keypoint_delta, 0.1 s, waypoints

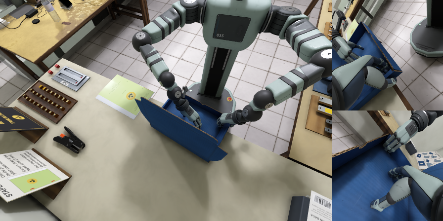R 82 793 371, 1 100 -4, 78 -3 -63, 81, tips 14 -8 102, 17 89 104, 4 88 106, -10 90 102. L 260 785 339, 22 97 -12, 84 -25 -48, 25, tips 13 -25 104, 18 -61 105, 4 -63 105, -10 -63 102. Base. Camera 1606, -6 87 48, 100 6 0

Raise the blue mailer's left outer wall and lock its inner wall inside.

R501523501496491510479507522t499502501i500501499m501477502r500500500 L503502495485504510509496495t500497499i500505499m500503499r500500500 B500500500
